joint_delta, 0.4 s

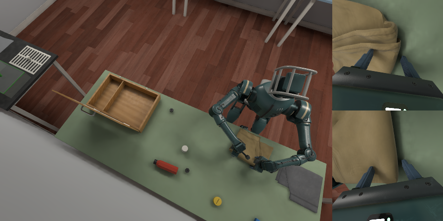R joints 100 28 -102 87 -68 80 -25, 473 -79 827, -15 16 -98, 98 -14 -17, 77. L joints 84 22 -79 76 96 -98 -43, 499 77 827, -19 -12 -97, 97 -14 -18, 77. Torso joints 245. Base. Camera 942 -445 2235, -36 -19 -91, -43 90 -1

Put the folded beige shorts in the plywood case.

R493499497499495493499500 L493500498499495505497500 B500500500
